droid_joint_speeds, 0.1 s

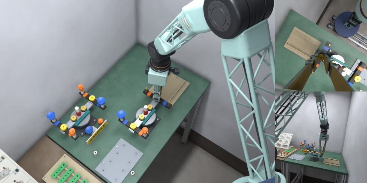R joints 20 31 121 1 29 -44, 628 -216 136, 0 0 -100, -40 92 0, 27. Torso joints 151. Base. Camera 240 432 1312, 34 -43 -84, -80 -60 -1

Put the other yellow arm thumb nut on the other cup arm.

[-0.01, 0.00, 0.01, -0.02, -0.01, 1.58, 0.90, 0.000, 0.000, 0.000, 0.00]
